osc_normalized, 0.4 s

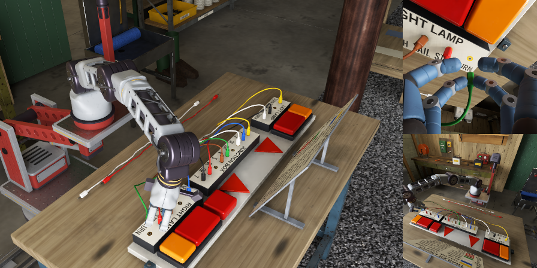R 932 -368 967, -23 -11 -97, 50 -87 -2, 20, tips 18 -18 131, 18 18 131, -18 11 144, -18 -11 144. Base. Camera 1447 -932 1807, -45 67 -60, 83 56 1

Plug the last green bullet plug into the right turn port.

[-0.001, -0.003, -0.008, 0.000, 0.000, 0.000, 0.69, 0.000, 0.000, 0.000, 0.000, 0.000, 0.000, 0.000, 0.000, 0.000, 0.000, 0.000, 0.000, 0.000, 0.000, 0.000]
